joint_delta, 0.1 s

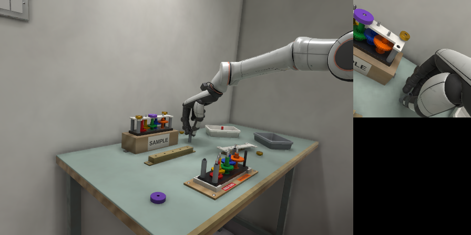R joints -18 38 62 2 49 -36, 802 300 857, 4 3 -100, 84 54 5, 3, tips 22 54 177, 34 79 178, 9 78 178, -14 57 89, -30 56 80. Torso joints 302. Base. Camera -83 515 1065, 97 -16 -17, -15 -99 7

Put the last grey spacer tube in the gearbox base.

R498475509478515523497t500504499i499498499m500498499r499501497l501501499 B500500500
